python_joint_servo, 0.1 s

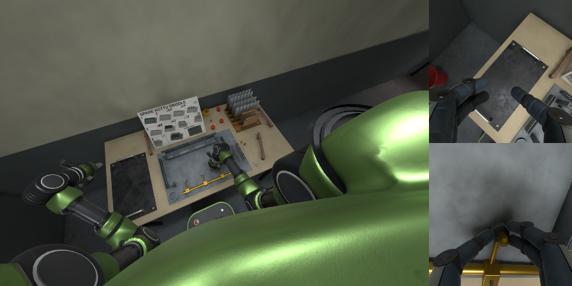R joints -3 -6 85 27 -86 70, 402 -178 42, 8 -19 -98, 33 -92 21, 17, tips 0 -17 145, 12 17 146, -12 17 146. L joints 33 1 126 36 -99 97, 482 413 356, 32 30 -90, 57 -82 -7, 30, tips 0 24 146, 12 -23 147, -12 -23 147. Torso joints 816. Base. Camera 94 -25 1003, 44 -19 -88, -39 -92 0
right.servo_j([-0.061, -0.109, 1.478, 0.476, -1.508, 1.220])
right.gripper.move(0.017)
right.move_thumb(0.000, -0.017, 0.145)
right.move_index(0.012, 0.017, 0.146)
right.move_middle(-0.012, 0.017, 0.146)
left.servo_j([0.569, 0.021, 2.205, 0.630, -1.730, 1.699])
left.gripper.move(0.030)
left.move_thumb(0.000, 0.024, 0.146)
left.move_index(0.012, -0.023, 0.147)
left.move_middle(-0.012, -0.023, 0.147)
torso.move(0.816)
base.move(0.000, 0.000, 0.000)

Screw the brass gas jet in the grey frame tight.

right.servo_j([-0.135, -0.115, 1.489, 0.277, -1.660, 0.762])
right.move_index(0.012, 0.017, 0.147)
right.move_middle(-0.012, 0.017, 0.147)
left.servo_j([0.569, 0.020, 2.206, 0.630, -1.731, 1.700])
left.move_thumb(0.000, 0.024, 0.145)
left.move_index(0.012, -0.023, 0.146)
left.move_middle(-0.012, -0.023, 0.146)
